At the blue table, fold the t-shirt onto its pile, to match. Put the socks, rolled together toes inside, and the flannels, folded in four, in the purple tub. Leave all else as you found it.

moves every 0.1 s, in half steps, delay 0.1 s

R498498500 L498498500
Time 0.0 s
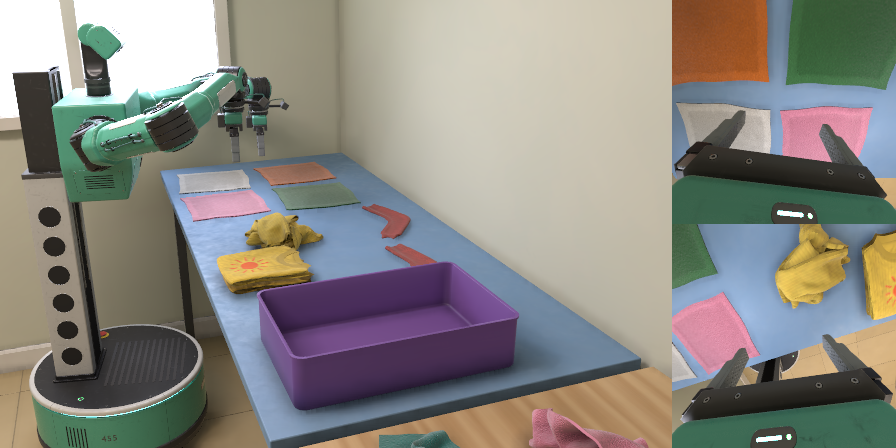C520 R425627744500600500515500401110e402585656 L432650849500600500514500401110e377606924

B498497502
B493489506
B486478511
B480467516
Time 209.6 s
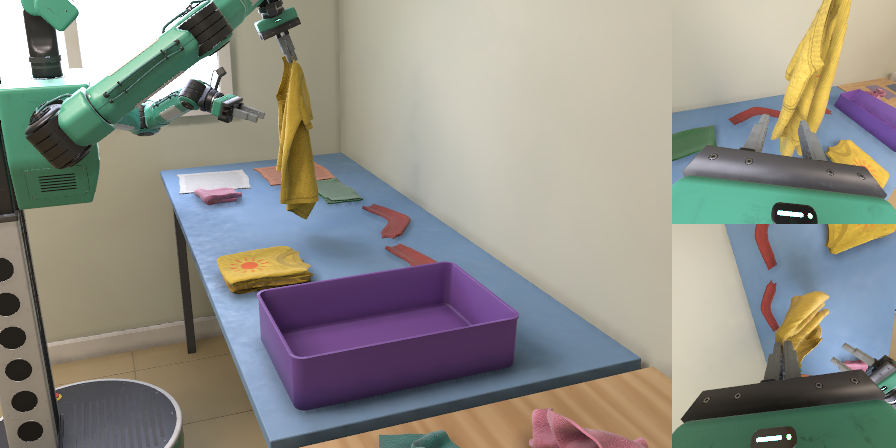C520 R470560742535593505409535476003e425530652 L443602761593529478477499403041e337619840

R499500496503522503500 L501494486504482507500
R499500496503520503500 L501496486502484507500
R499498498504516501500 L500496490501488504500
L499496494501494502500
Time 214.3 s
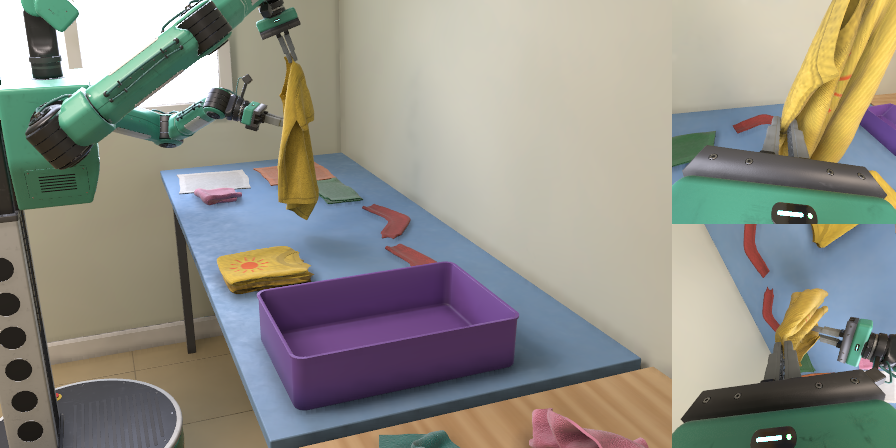C520 R470560742534594503406534492003e425530654 L465607755596528490490500401012e357625827

L499498498500500500494
L499498498500500500494
hold
hold
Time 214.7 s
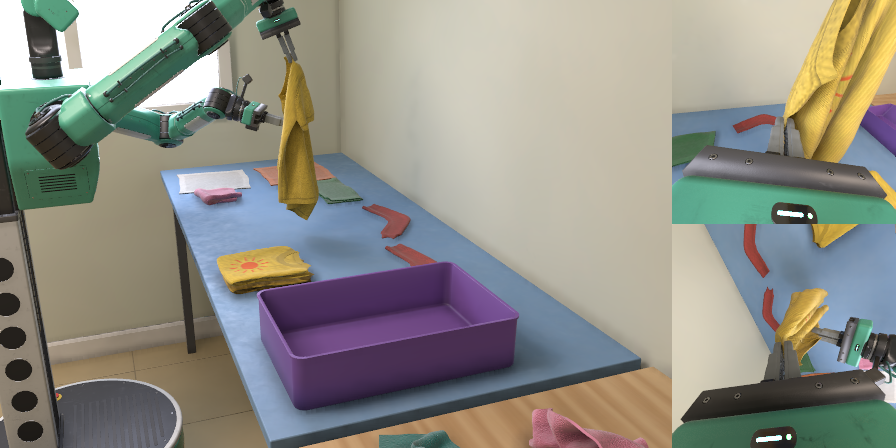C520 R470560742534594503406534492003e425530654 L465607755596528490490500401003e357625827

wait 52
L495494503501504502500
R499498496500498500500 L494490509503510505500
L493486511505512505500
R499498498500498500500 L493486513505514505500
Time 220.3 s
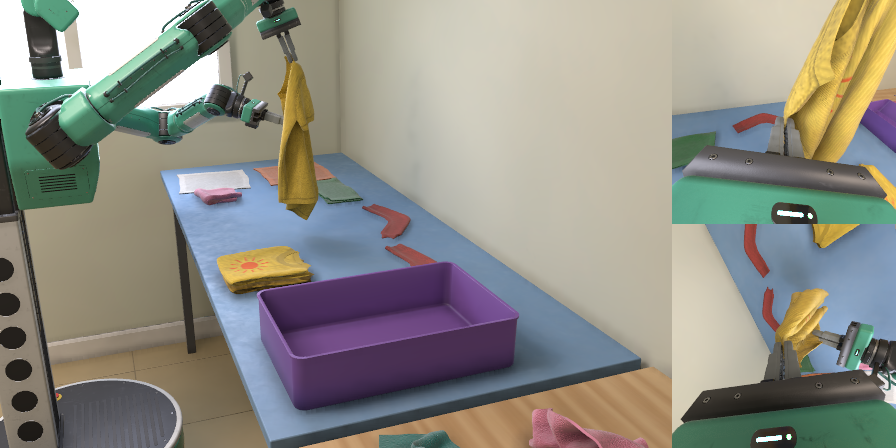C520 R470560742534594503407534490003e425530654 L464605757594531485484502401003e355621830

R499500498500498500500 L492484515504514507500
R499500498500498500500 L492484515506516508500
R499498498500498498500 L494482515506518510500
R500498498500496498500 L494482517506518510500
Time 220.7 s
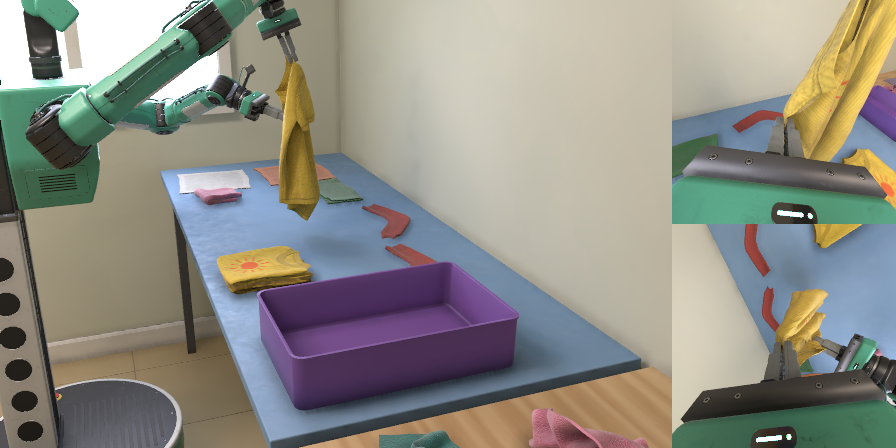C520 R470561742535594503407535489003e425530654 L463602761590537476472504404003e351613836

L491480519508518510500
R501498496500498500500 L491480519508520510500
R500498498500496500500 L491476519508522510500
R500500498500496500500 L493476519507522512500e493456513
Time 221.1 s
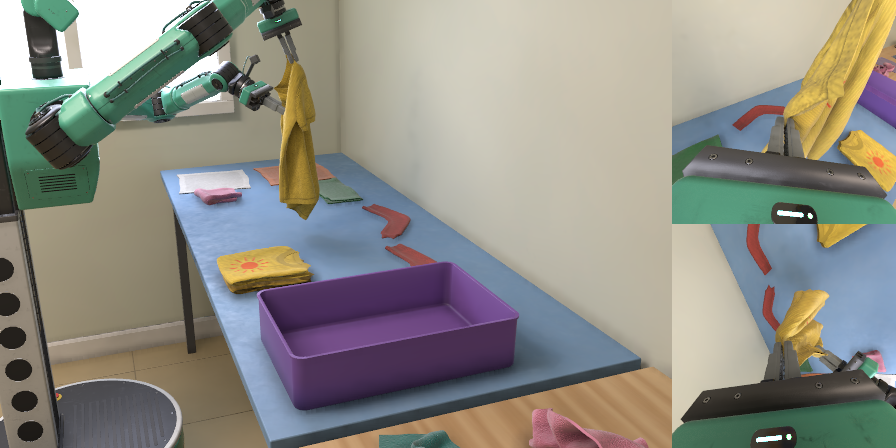C520 R471561742535594504407535486003e426531653 L462598766582545465458507410003e348604840

R500500498500496498500 L493476521507522512500
R501498496500496498500 L491474520510522511500
R500498498502496499500 L491472520517520508500
R500500498502496499500 L491472520523516508500
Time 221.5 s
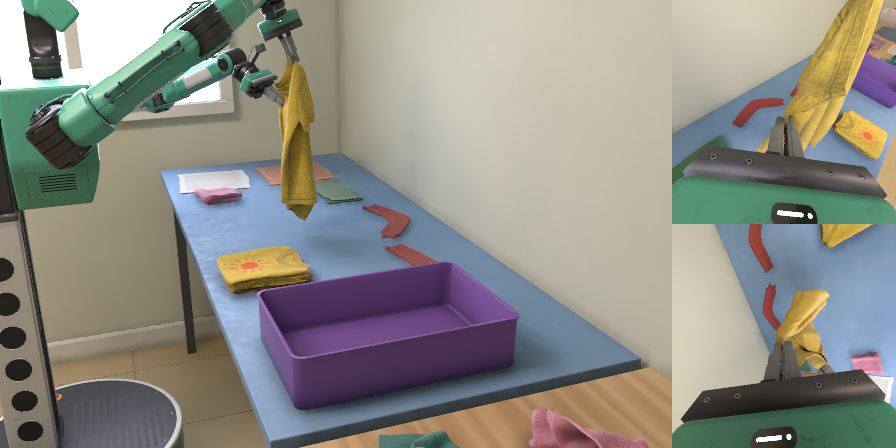C520 R471561743535593506408536483003e426531653 L461593771572554457444511418003e347596841

R501500496500496498500 L493472521525514506500
R503500497500496498500 L495470521528514505500
R502500499502494499500 L493470521528514505500
R502500499502494499500 L493470521526514504500
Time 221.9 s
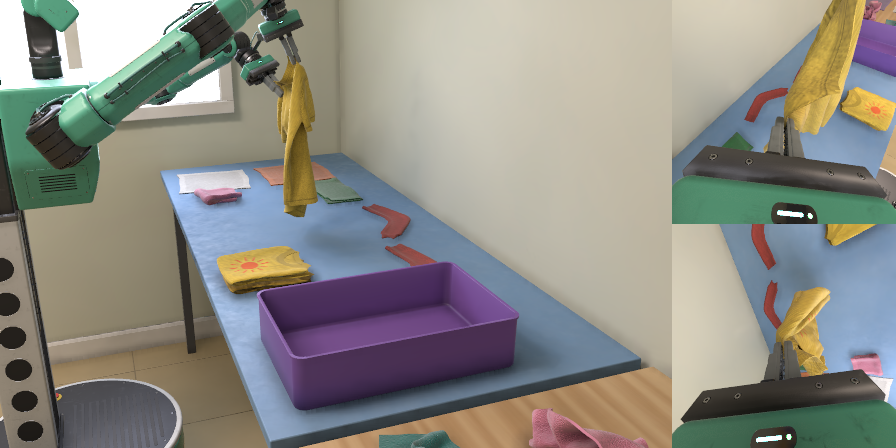C520 R472562743536593508409537480003e427532652 L459587777565565462434524428003e350589840

R502500499502496499500 L495468521528514505500
R502500500500496498500 L495468519528514505500
R502500499500496498500 L498468518526512504500
R502500499502496499500 L498468516526512504500
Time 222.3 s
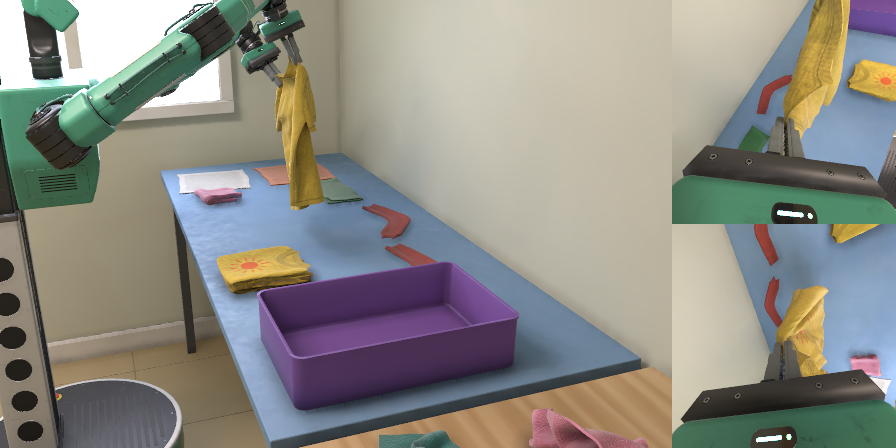C520 R473562743537592510411538477003e427532651 L459581782559574469427534441003e353582839

R502500499502496499500e502500500 L499468514525508506500
R502500499502496499500 L500468510526504510500
R502498499502496499500 L500468510524502510500
R503498497502496499500 L500470510522504509500
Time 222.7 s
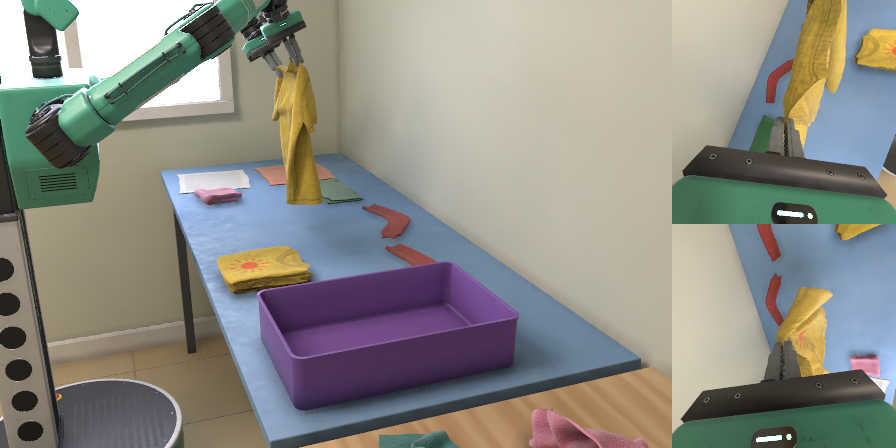C520 R474562744538592512412540475003e427532650 L459574785553583482422540452003e358573835

R504498499502496499500 L500472510522504509500
R502500500502496499500 L501470506523502508500
R502500499502496499500 L501472506521502507500
R503498497 L501474504519502507500
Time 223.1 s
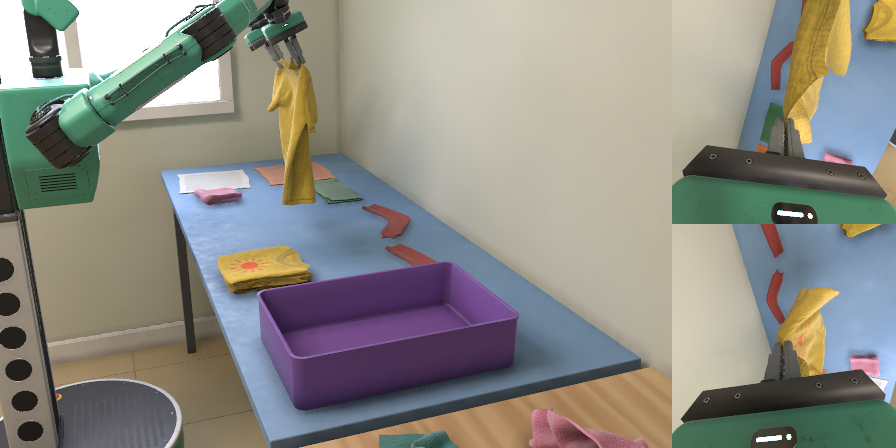C520 R475563744538591515413541473003e428533649 L460568788547588494418541461003e362566830

R503498497500498498500 L501476504517502506500
R500498498500496498500 L501478504515502506500e515472479
R500498498 L501478504513502505500e513474480
R500498498502498499500 L500480502513502505500e510476482
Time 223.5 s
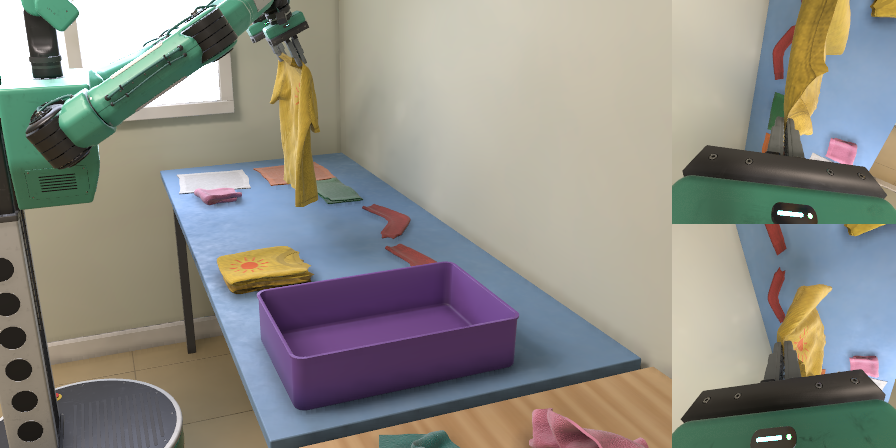C520 R476563744538591516414541471003e428534649 L460564789543590504415542467003e365559826

L498486500
R499498498500500500500
R499498498
hold
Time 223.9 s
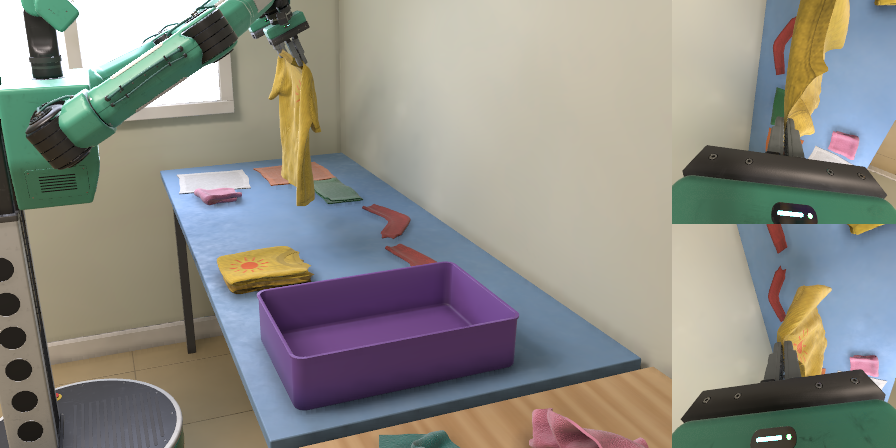C520 R476563745538591517414542471003e429534649 L461562789542591507415542469003e365557825

hold
hold
R497498495
R497498495
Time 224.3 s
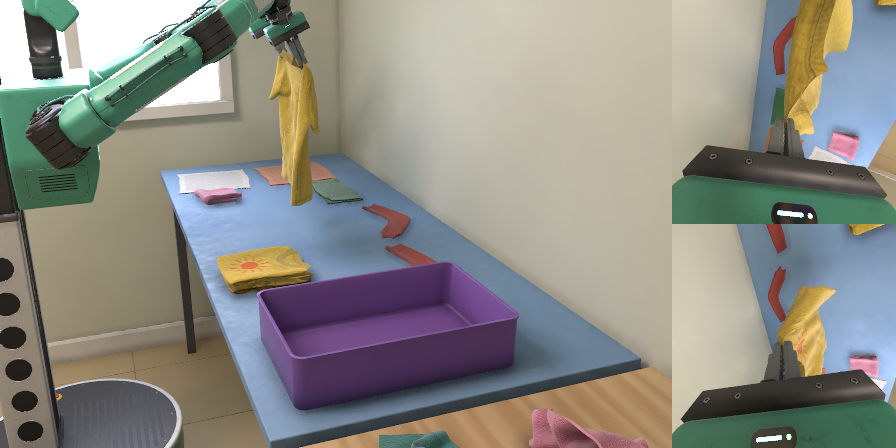C520 R476563744538591517414542471003e429534649 L461562789542591507415542468003e365557825

hold
hold
hold
hold
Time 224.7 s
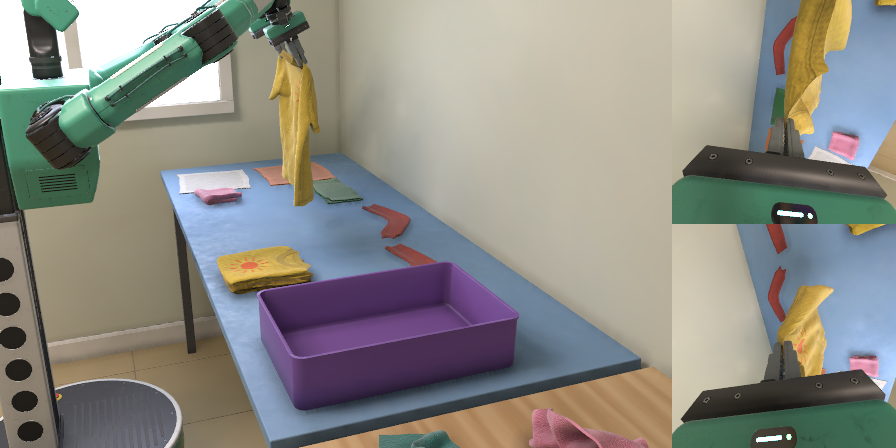C520 R476563744538591517414542471003e429534649 L461563789542591507415542468003e365557825

hold
hold
hold
hold
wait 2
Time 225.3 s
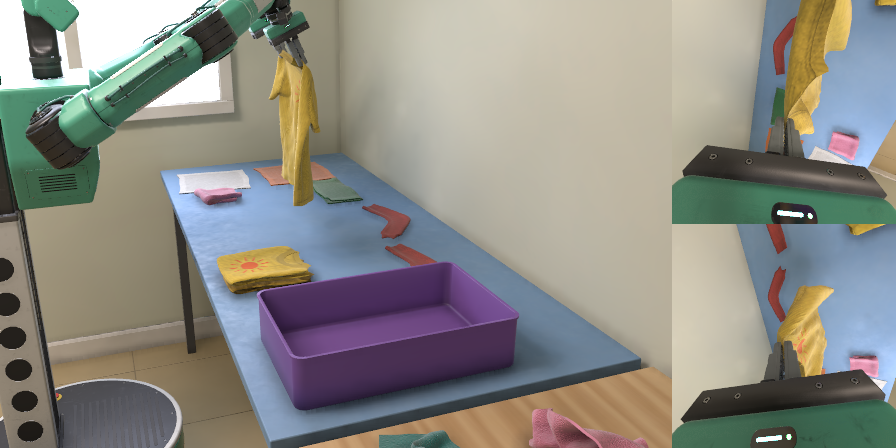C520 R476563744538591517414542471003e429534649 L461563789542591507415542468003e365557825

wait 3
R511496496500500498500 L511496498502500499500
R523492497499500496500 L525494500505500497500
R533492500499498494500 L533492500505500495500
R537492501500498492500 L534490502505500495500
